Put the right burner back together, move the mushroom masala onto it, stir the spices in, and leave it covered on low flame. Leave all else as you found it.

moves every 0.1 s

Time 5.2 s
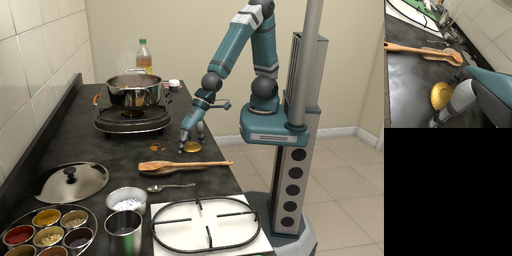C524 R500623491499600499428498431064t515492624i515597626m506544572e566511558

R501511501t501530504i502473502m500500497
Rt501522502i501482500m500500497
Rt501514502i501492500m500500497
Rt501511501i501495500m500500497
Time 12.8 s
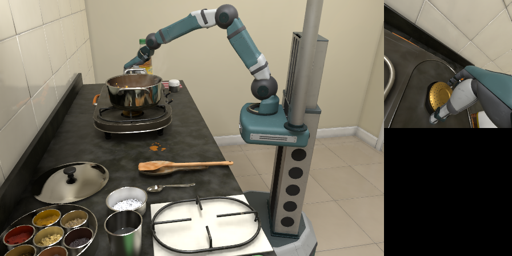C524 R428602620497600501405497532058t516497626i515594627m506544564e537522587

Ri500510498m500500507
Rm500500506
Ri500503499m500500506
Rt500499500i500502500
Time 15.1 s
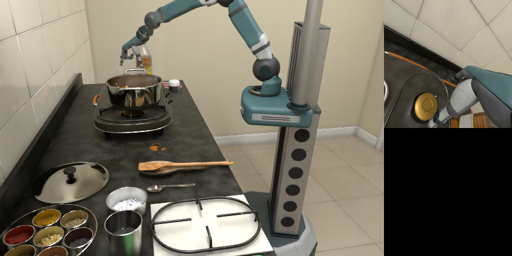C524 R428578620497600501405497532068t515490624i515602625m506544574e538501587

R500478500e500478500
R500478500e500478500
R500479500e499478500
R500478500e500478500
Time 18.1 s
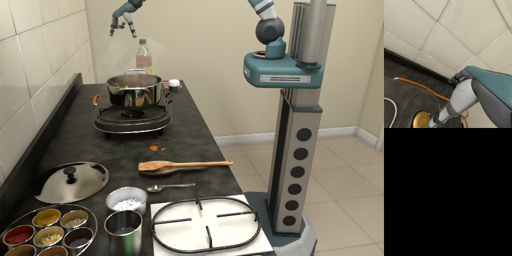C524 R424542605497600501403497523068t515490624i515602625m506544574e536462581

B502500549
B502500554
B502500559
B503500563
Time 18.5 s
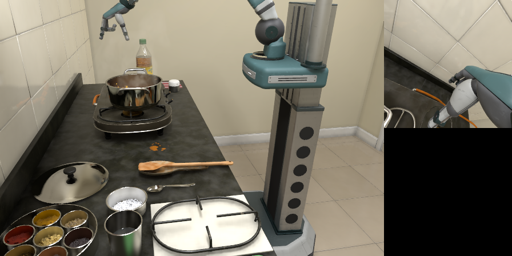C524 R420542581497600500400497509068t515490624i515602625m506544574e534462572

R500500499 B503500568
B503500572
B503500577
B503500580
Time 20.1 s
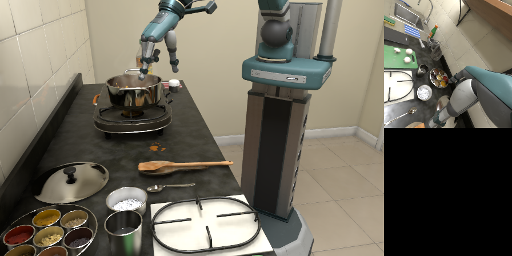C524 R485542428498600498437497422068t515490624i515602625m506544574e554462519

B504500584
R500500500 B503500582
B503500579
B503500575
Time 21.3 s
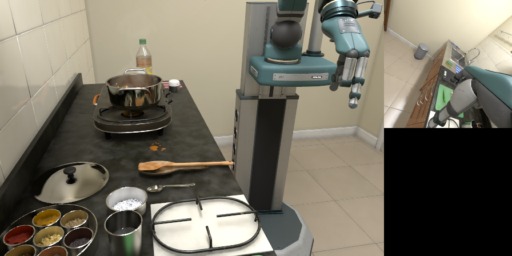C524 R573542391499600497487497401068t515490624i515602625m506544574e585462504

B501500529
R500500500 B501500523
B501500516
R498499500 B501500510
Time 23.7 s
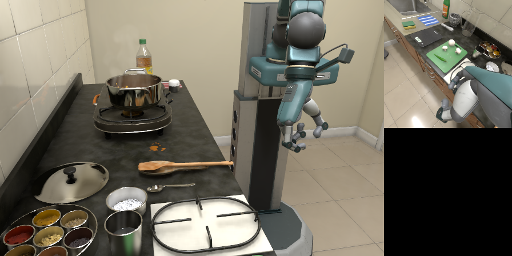C524 R562573394551585488419543461017t517524606i517567607m506544574e577474490

R479524506504525492500t501504499i501496499m500500498
R480523506505525492500t500501501i499502501m500500501
R480523506505525492500
R480524505505525493500i499503501
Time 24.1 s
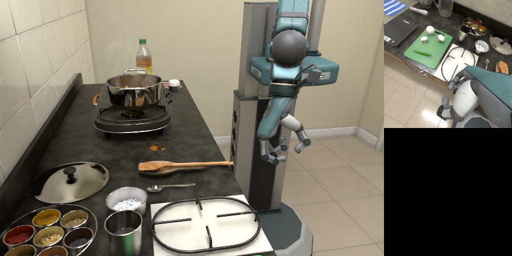C524 R554583396554580475416554494013t517527606i517566607m506544573e572479487

R480523505505525493500
R480523505505525494500
R481524506506525494500
R481523505506525495500
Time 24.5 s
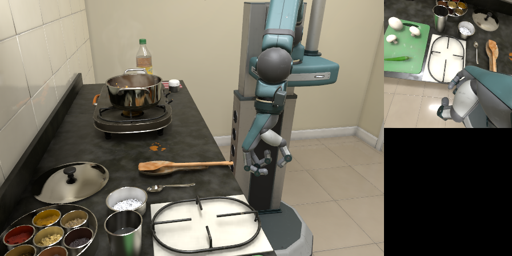C524 R547591398551578463424560523014t517526607i517568608m506544574e568486483

R481523505506525495500
R482523505505525496500
R483522505505524496500
R484520504505522497500
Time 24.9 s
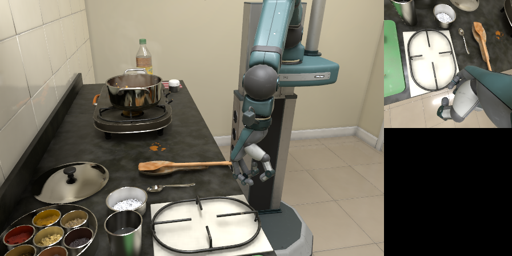C524 R539602400540578452444562555014t517526607i517568608m506544574e564493480

R487516503505517498500
R491512502503512499500
R496506501502507499500
R499502501
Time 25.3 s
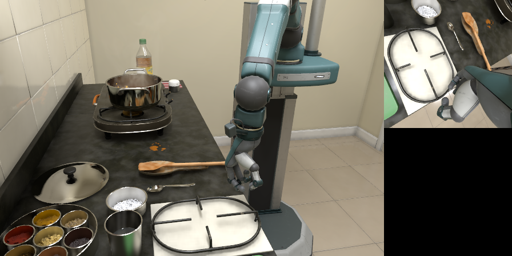C524 R534607400532580449457560568014t517526607i517568608m506544574e561498478

hold
hold
R501512495499499500500
R503524490499498500500
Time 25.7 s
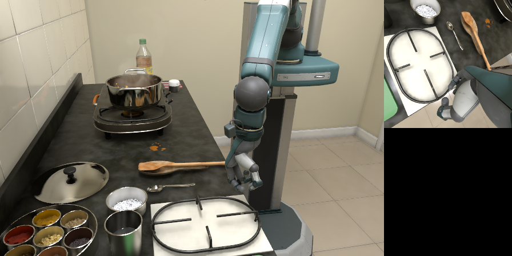C524 R534608400532580449457560568014t517526607i517568608m506544574e561500477

R505530488500498500500
R505526488500498500500
R506521490499498500500
R506516491499498500500
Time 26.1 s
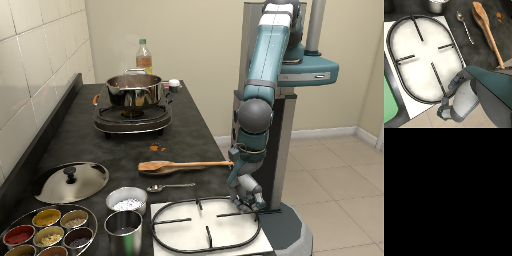C524 R536619395534580450455560566014t517526607i517568608m506544574e562510473

R504509494
hold
hold
Rt501505500i501495501
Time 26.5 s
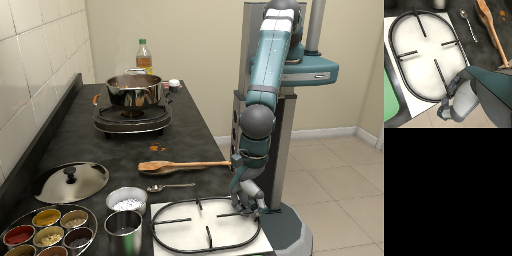C524 R537621394534580450455560566014t517526607i517567607m506544574e562513472

hold
Ri501495500
Ri500495500
Rt500501500i500495500
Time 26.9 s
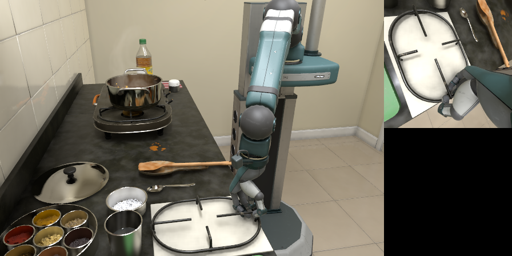C524 R537621394534580450455560566006t518531607i518561608m506544574e562513472

Rt500501500i501495500
Rt500503500i501495500
Rt500504500i501495500
Rt500504500i500495500
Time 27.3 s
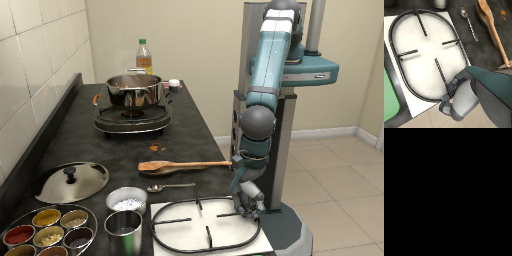C524 R538621394534580450455560566000t518534607i519555608m506544574e562513472

R499500500t500503500i500495500
Rt500503499
Rt500503499
Rt499500499i500499499
Rt500505497i501493496m500500499
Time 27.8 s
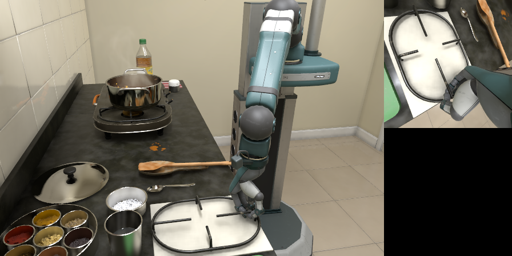C524 R537621394534580450455560566000t518537606i519552608m506544574e562513472

Rt501509494i502489492m500500497
R501500500t501507496i502492495
Rt501508496i502493495m500500497
Ri502492495m500500497
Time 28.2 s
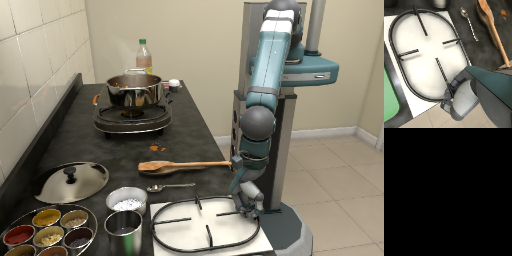C524 R538622394534580450455560566000t518539605i520549606m506544571e562513472

Rt501509496m500500497
R500495500t501510495i502492495m500500497
R499488500499500500500m500500497
R498479500496500501500t501511494m500500497
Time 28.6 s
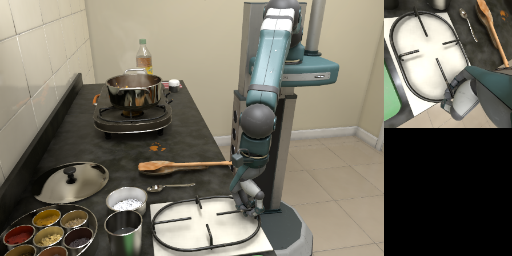C524 R537620394534580450455561565000t518539606i520549607m506544567e562511472

R497473500492500503500t502513493i503490493m500500497
R496471500487500505500t502515491i503488491m500500497
R495473500483500506500t503516489i504484488m500501498
R495475500481500507500t503518488i504483487m500501498
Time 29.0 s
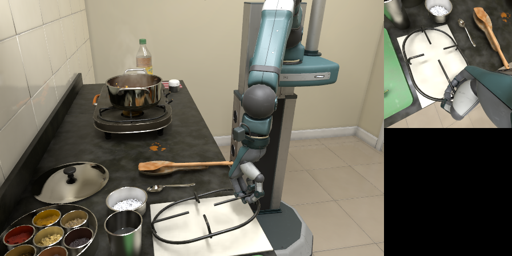C524 R536608393529572437450568555000t518540606i520549607m507544564e563498477

R494478500480500508500i504482486
R494482499480500508500t503517489i504484487m500501498
R495485499480500508500t502513491i503488490m500501497
R495488499480500508500t501508494i502492493
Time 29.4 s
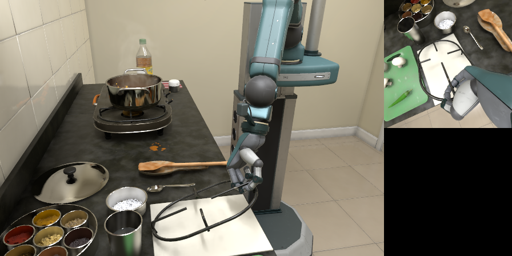C524 R533600392522555419442574535000t518539606i520549607m507546561e565488483

R495489499479500508500t500504497i501496496m500501498
R497482499482500507500t500500499i501499499
R501469500487500505500t500499499i500502500m500499503
R502456504492499504500i500502500m500498505
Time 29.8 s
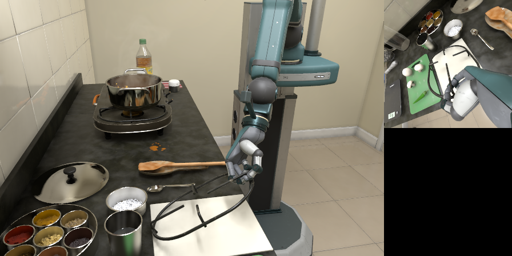C524 R532592391517536408435574517000t517538605i520550607m507546560e565484486

R501449511496498504500m500498506
R496450520499498505500t501508496i501493495m500499505
R489455529500498507500t502515492i503486491
R483460537500498509500t503517490i505481487m500500501
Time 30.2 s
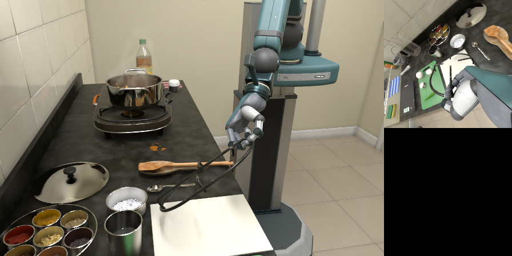C524 R531572398517534407429570513000t518541604i519551607m507544565e569470498

R480463540500499510500m500501499
R478466542501499510500t502516490i504481487m500501498
R477470544501500510500m500501498
R475475546502501510500t502517489
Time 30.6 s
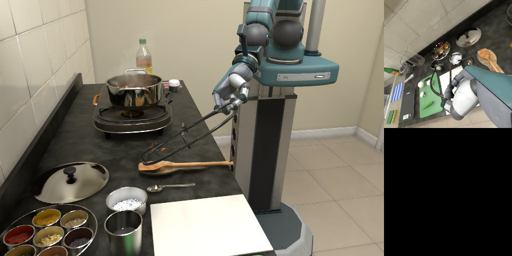C524 R525560413514536408422561512000t518540605i519550607m507545564e571459513

R474480548502502510500t502518489i504481486
R473486549502503510500
R472491550502504510500
R472494551503504509500i505482485
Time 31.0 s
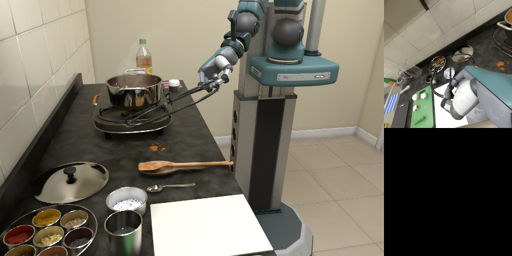C524 R514552435505540409414549517000t518540606i519549608m507545563e573454526

R472497551503505509500
R471498552503506509500
R471499552504507509500
R471498552504507509500
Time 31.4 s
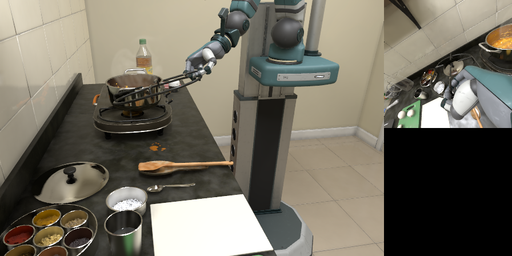C524 R505551452495544410411539524000t518540606i519549608m507545563e575452534

R471498552505507509500
R471498552505508508500
R471499552506508508500
R471499552506508508500
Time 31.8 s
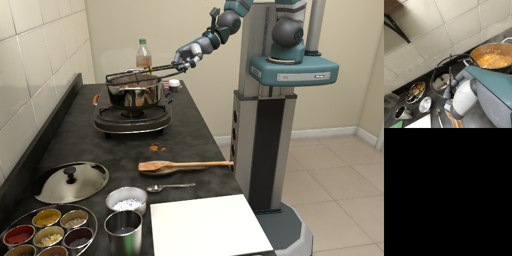C524 R494551472481548414411528536000t518540606i519549608m507545563e576451539

R471498552506508508500
R472498553507509508500
R472498553507509508500
R472498553507509507500
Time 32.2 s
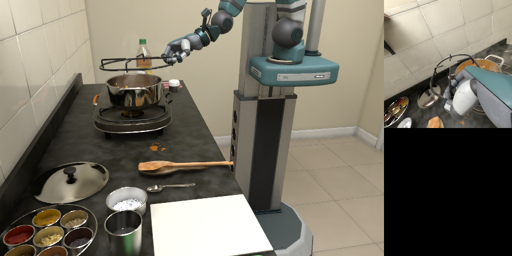C524 R482550495465553423414514549000t518540606i519549608m507545563e575450543

R472498552508509507500
R475498547508508506500
R479499539506506505500
R486499527504504503500
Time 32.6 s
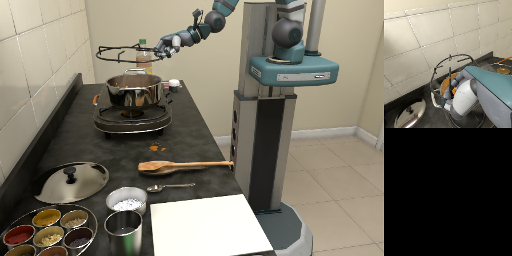C524 R473550512455557431418504557000t518540606i519549608m507545563e572451545

R493500514
R497499506501501501500
hold
R499499502501500502500
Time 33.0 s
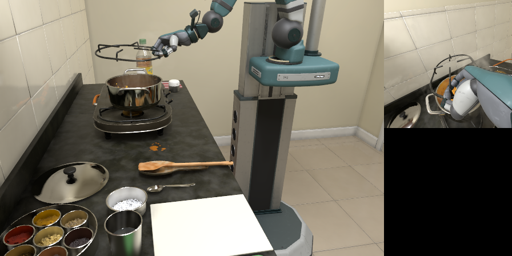C524 R471550516452558434420502560000t518540606i519549608m507545563e572451545

hold
hold
hold
hold
hold
